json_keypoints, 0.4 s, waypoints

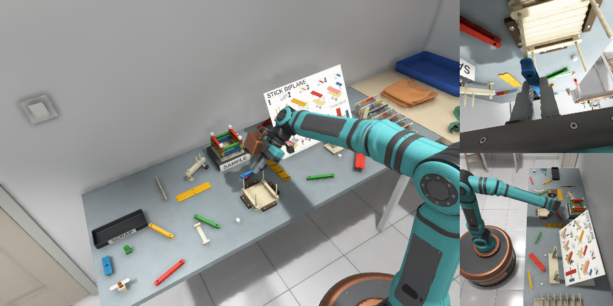R 678 -91 111, 27 64 -72, -92 39 0, 11. Base. Camera 214 519 902, 51 -53 -67, -77 -63 -9
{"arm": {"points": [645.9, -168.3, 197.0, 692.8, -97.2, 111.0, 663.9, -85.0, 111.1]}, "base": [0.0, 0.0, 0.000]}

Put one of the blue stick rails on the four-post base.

{"arm": {"points": [647.9, -167.7, 188.2, 689.2, -94.4, 102.1, 670.7, -86.7, 102.1]}, "base": [0.2, 0.1, 0.000]}
